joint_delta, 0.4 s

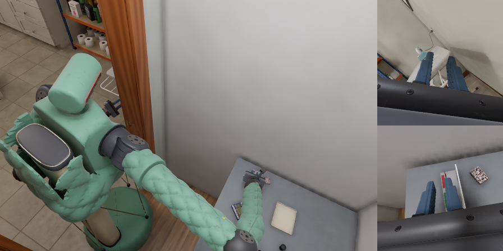R joints 50 104 -89 113 5 -1 -102, 552 -701 908, 77 15 -62, 19 -98 -1, 18. L joints -37 13 4 136 -58 4 14, 481 278 923, 97 -17 16, 4 -55 -84, 24. Torso joints 745. Camera -256 -713 2183, 53 32 -79, 58 -81 6

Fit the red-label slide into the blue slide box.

R481482507495498476503500 L422604428515541420533500
